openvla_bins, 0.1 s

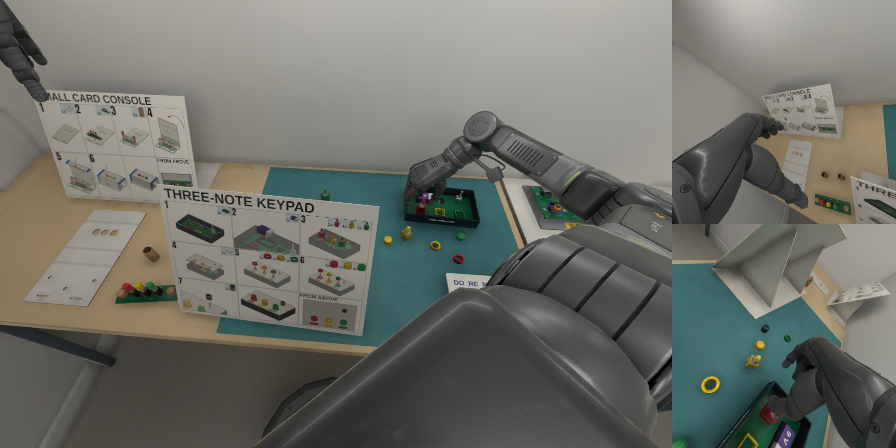R 218 -54 737, 0 59 80, -99 13 -10, 31, tips 15 15 124, 15 78 125, 6 43 74, -10 40 65, -21 39 59. L -401 -201 375, -1 61 80, 57 65 -49, 96, tips 15 12 123, 21 -106 124, 4 -106 125, -13 -107 122, -28 -104 102. Base. Head -35 52. Camera 644, 0 -61 -80

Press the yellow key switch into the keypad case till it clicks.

123 137 126 128 121 119 82 128 128 128 128 128 128 128 128 128 128 128 128 128 128 128 128 128 128 128 128 128 255 128 128 128 128 128 128 128 128 128 128 128 128 128 128 128 128 128 128 128 128
